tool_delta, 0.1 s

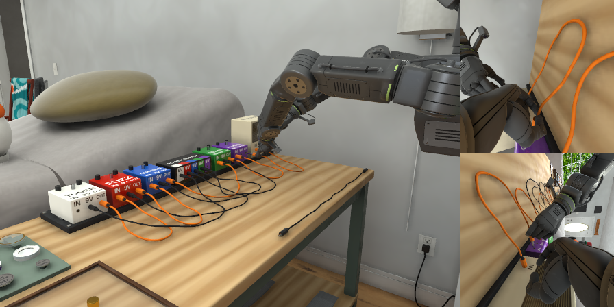R 163 275 1358, -51 77 39, -61 0 -80, 7, tips 15 25 90, 15 53 92, 5 37 62, -8 34 56, -18 32 50. L 110 334 1263, -49 78 39, -62 0 -78, 0, tips 15 -31 91, 16 -46 92, 5 -36 56, -8 -34 50, -18 -34 46. Base. Camera 1135, 0 25 97, 100 1 0

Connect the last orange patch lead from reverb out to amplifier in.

Rt500500500i500500499m500500500r500500500l501500500 L496500503500501500500t500497498i501503498m500499500r500500500l500500500
